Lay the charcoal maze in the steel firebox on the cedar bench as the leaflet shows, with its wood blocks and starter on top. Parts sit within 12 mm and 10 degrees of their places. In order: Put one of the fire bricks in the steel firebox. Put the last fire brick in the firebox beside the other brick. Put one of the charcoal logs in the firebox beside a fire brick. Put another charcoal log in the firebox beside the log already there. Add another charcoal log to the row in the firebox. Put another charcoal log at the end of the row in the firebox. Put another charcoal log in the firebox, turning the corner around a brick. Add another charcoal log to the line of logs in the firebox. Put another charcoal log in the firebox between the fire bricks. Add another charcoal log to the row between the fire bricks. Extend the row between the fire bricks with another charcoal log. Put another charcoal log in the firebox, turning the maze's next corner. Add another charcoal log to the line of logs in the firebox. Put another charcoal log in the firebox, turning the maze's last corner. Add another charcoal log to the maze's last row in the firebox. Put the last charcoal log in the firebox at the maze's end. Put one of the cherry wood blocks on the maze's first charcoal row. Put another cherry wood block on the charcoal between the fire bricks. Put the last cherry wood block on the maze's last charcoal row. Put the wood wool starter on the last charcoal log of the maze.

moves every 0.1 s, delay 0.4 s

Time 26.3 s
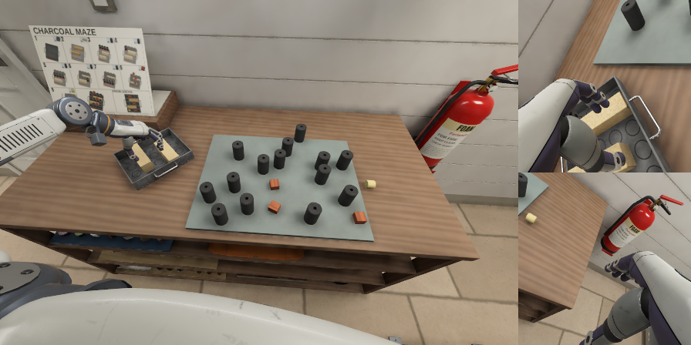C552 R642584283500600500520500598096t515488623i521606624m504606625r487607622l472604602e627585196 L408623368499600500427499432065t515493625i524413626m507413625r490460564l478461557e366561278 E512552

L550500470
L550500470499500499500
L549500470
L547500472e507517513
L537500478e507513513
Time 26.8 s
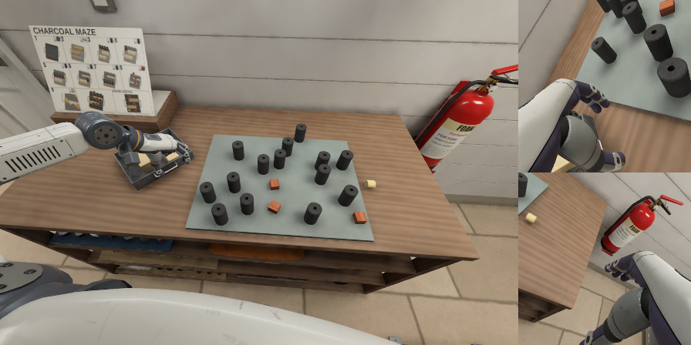C552 R642584283500600500520500598096t515488623i521606624m504606625r487607622l472604602e627585196 L434623353499600501427500432065t515493625i524413626m507413625r490460566l479461559e365558275 E512552

L527500485e505511510
L514500492e503508505
hold
L500500499
hold
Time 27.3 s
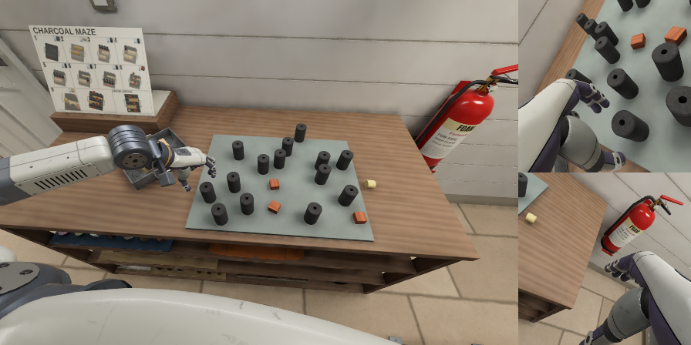C552 R642584283500600500520500598096t515488623i521606624m504606625r487607622l472604602e627585196 L456623340500600500427500432065t515493625i524413626m507413625r490460566l478461559e368565280 E512552

L500500500
L500505500t500489500i500511500m500512500
L501515500
L501521500t500490500i500511500m500512500
L500520501t500490500i500512500m500513500
L500514500t500490500i500512500m500511500
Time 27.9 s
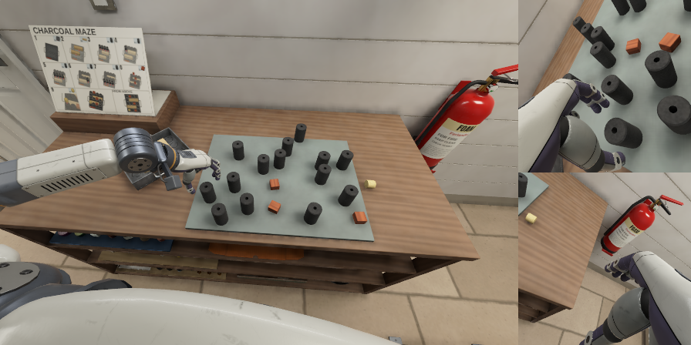C552 R642583283500600500520500598096t515488623i521606624m504606625r487607622l472604602e627585196 L458623338500600500427500432065t515493625i524413626m507413625r490460566l478461559e369567282 E512552

Lt500490500i500506500m500502500
Lt501496499i499502499m499502499
Lt502488497i499505498m499506497r500499498l501499498
Lt503481495i499509497m499511496r500500497
Lt503480495i499510497m500511496l501499497
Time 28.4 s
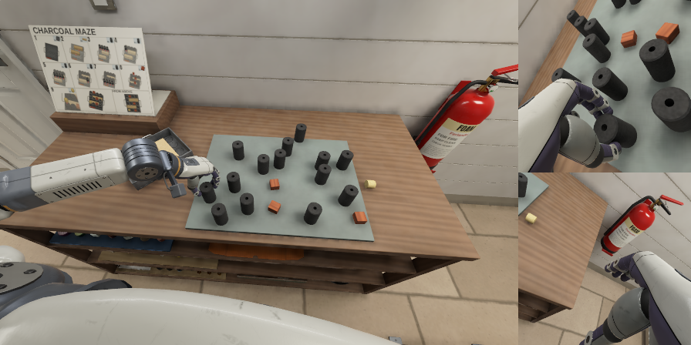C552 R642583283500600500520500598096t515488623i521606624m504606625r487607622l472604602e627585196 L459630339500600500427500432035t514480625i524430626m507430626r490460566l478461559e370570282 E512552

L500497500t503479495i499511498m500512497r500500497
L499490501r500500497l500500498
L495481508i498511498r500500497l500500498
L488473518t501479495m500511496r500500497l500500498
L480473530
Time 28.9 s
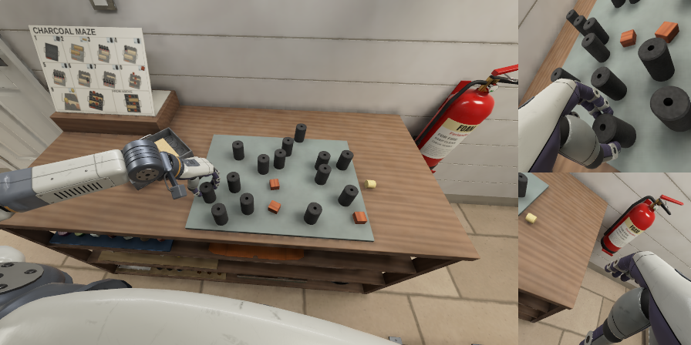C552 R642583283500600500520500598096t515488623i521606624m504606625r487607622l472604602e627585196 L459631338500600500427500432033t514479624i524431625m506430625r490460563l479460557e370570282 E512552

L473480541r500499497l500499498
L469489547
L468495548
L467498549r500499499l500499498
L468500548
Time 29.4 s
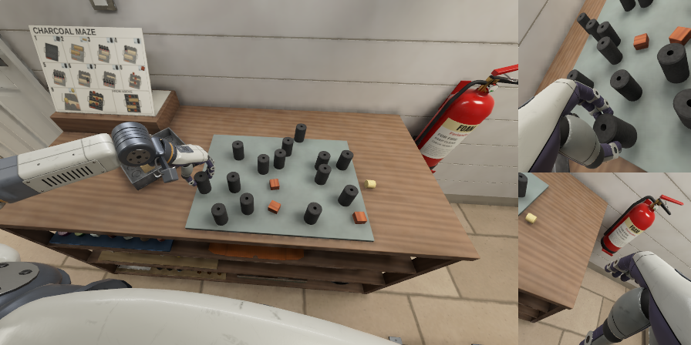C552 R642583283500600500520500598096t515488623i521606624m504606625r487607622l472604602e627585196 L454622345500600500427500432033t515479625i524431626m506431626r490460559l479460554e369566282 E512552

L469500548
L469500547t500479495r499499499
L473500540
L479499530
L487499518
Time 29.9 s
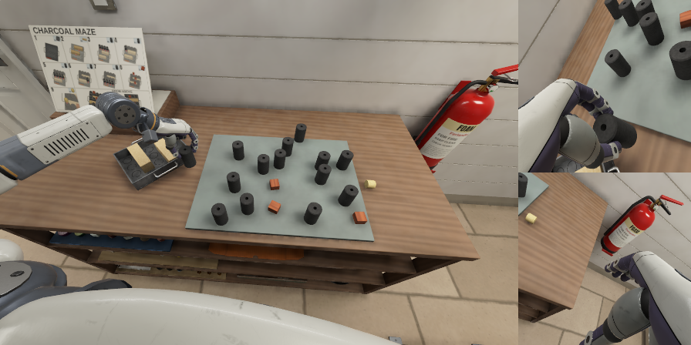C552 R642583283500600500520500598096t515488623i521606624m504606625r487607622l472604602e627585196 L438619369500600499427500432033t515479625i524431626m506431626r490458557l478458551e372569287 E512552

L494499508
hold
hold
hold
hold
